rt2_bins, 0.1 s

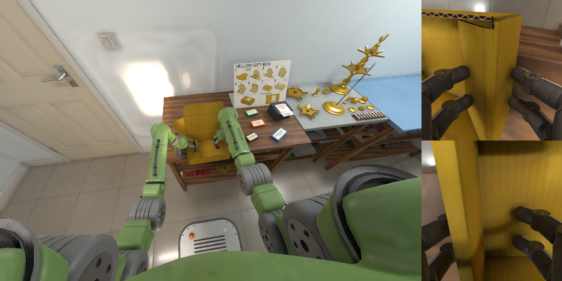R 568 -151 798, 5 2 -100, -4 100 2, 48, tips 18 -32 147, 18 32 147, -18 32 146, -18 -32 147. L 537 51 827, 15 -38 -91, -3 92 -39, 44, tips 19 28 146, 18 -32 147, -18 -29 147, -18 28 147. Base. Head -8 55. Camera 101 -10 1523, 57 -8 -82, -14 -99 0

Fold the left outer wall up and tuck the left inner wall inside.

0 128 128 128 128 128 128 147 128 128 128 128 129 128 128 128 128 128 128 128 128 127 126 146 128 130 176 128 128 128 128 129 128 128 128 128 128 128 128 128 128 128 128 128
